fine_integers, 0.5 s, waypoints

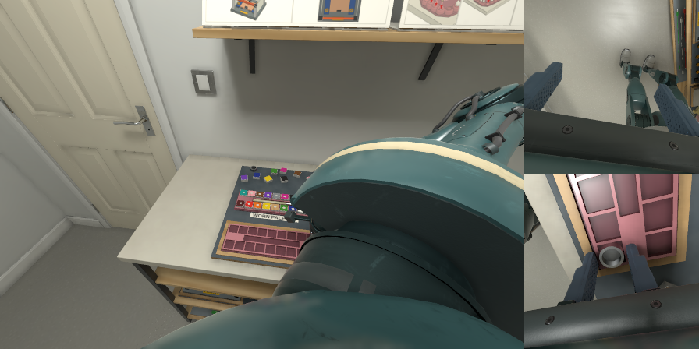R 140 -383 37, 0 0 -100, 51 -86 0, 35. L 347 350 357, 0 0 -100, 0 -100 0, 110. Base. Head -52 41. Camera 81 -66 590, 47 -59 -66, -78 -62 0
13979,-38339,3675,-30290,-8279,2,3541,34721,34990,35661,31414,28,38,11000,0,0,0,-9015,7205

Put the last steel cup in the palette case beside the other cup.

17453,-40009,5814,-30516,-7542,-247,3541,34722,34991,35664,31415,29,39,11000,-12,-11,-2,-9013,7205
